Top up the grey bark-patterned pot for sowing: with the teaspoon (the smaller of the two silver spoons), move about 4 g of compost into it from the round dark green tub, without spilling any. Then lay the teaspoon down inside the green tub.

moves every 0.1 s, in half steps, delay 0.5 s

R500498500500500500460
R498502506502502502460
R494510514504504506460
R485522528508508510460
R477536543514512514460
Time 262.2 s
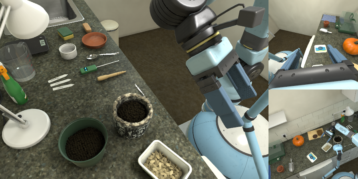C549 R556565300556557440436483425094e611520403

R468550563519516521460
R460564577523522527467
R454572591525524531500
R451578599525524531500
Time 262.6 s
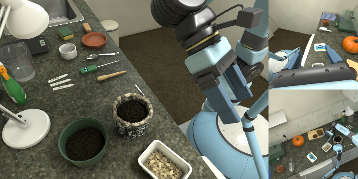C549 R555568303552561440434483426072e613519404

R449580603523524527500
R449582603521524523500
R451582603518522516500
R453580601516518510500
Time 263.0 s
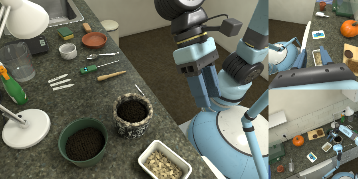C549 R546581320531577444427481434036e621517409

R455580599512516506500
R457582597508512502500
R459584597504510494500
R462584593502508488500
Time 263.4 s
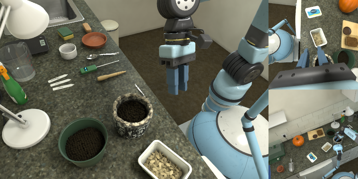C549 R536599342509588453420478444030e627516413

R466584591498506484500e422516496
R468586587496504482500
R470584579497502480500
R474578571497502480500
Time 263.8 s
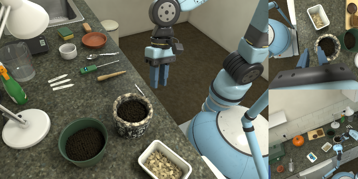C549 R526617363504591458415481451030e621517414

R478566557494500482500
R485552546496500486500
R489536530498500492500
R494520516500500496500
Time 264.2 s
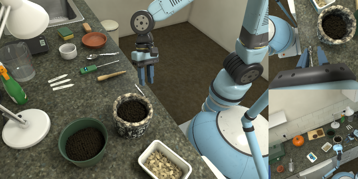C549 R519636382515588455412491454030e602521414

R498510506
R500502502
hold
hold
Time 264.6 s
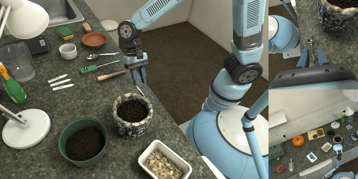C549 R515648392524585453411499454030e587527417

hold
hold
hold
R500496498
hold
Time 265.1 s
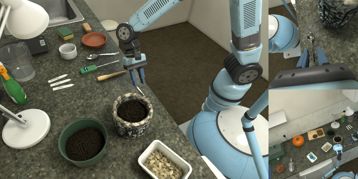C549 R515650393524585453411500454030e585528417

hold
R502498500
R506506498
R508518496500498500500
R510530494
R510538494500498500500
R508532496
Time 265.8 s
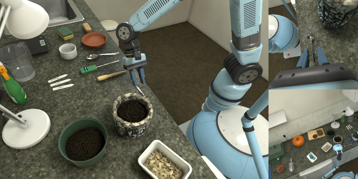C549 R515650393524585453411500454030e586528417

R502518498
R500506500
hold
hold
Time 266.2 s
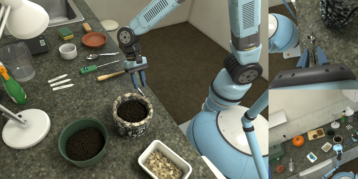C549 R517656392525585453412500453030e583529417

hold
R502498500
R504502500498504500500
R502504498
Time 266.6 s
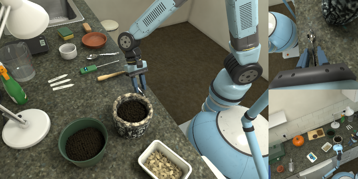C549 R517659392525585453412500453030e581530417

R502504498500502500500
R500504498e496502492
R500506500
R500506500
R500498500
hold
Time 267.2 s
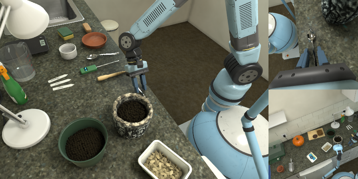C549 R518660392524584452411500455030e581530417

hold
hold
hold
hold
R502498500500500500470
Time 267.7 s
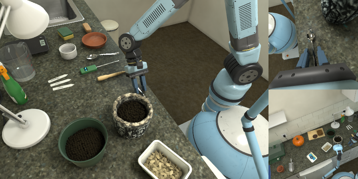C549 R518660392524584452411500455030e580531416

hold
hold
hold
hold
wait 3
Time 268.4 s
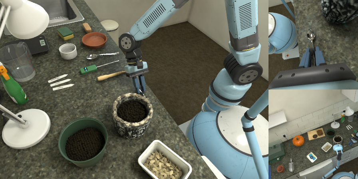C549 R518660392524584452411500455010e581530416

R494484502500502500500
R486464504500504500500
R474436505502510502500
R460414507504516502500
R448398501504524502500
R436392492504530502500
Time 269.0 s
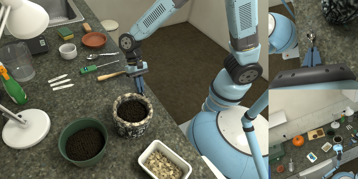C549 R518660392524584452411500455006e581530417

R431394476506534502500
R425404462506534500500
R421418444506534500500
R420432430506534502500
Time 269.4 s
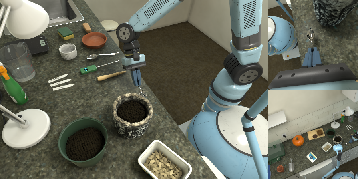C549 R511646394519586452407500464006e588526417

R424450414506534502500e481512459
R429468402506534500500e475516451
R437488390506534500500e473518447
R449506387506534500500e475520443
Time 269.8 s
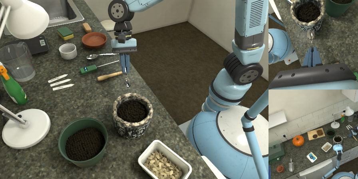C549 R495624388506588453401501488006e592525414

R465524385506534500500e482520439
R481538387504534500500e490520436
R501548398504532500500e498516440
R512550414504528500500
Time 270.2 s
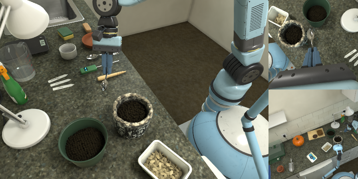C549 R479615369495590457401501513006e586528404

R518540440504520500500
R515528464504512500500
R508512484502506500500
hold
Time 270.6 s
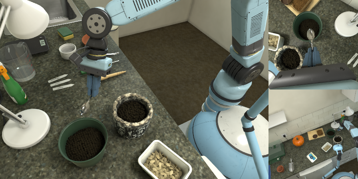C549 R472621345486592463407501537006e583533391

hold
R502498500
hold
hold
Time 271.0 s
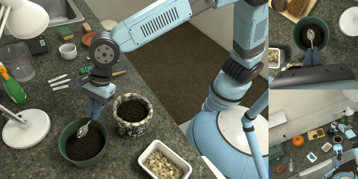C549 R475629333481593468413499549006e585534385

R500498500502500498500
R500500500508500494500
R500504502516500490500
R500504502522500489500
R502506500524500487500
